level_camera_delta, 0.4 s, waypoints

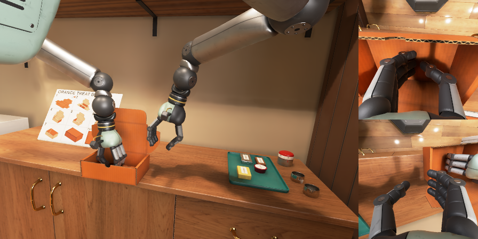R -48 215 616, -28 96 5, -94 -29 17, 38, tips 0 -28 145, 23 28 147, 0 28 147, -23 28 147. L -236 333 643, 11 99 -2, -97 11 23, 7, tips 0 13 143, 23 -13 147, 0 -12 147, -23 -12 147. Base. Camera 354, 1 21 98, 100 -6 0

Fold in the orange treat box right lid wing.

R540482568505500526499t500500500i500500500m500499500r500499500 L501513499499500499512t500512506i500500500m500500500r500500500 B500500500
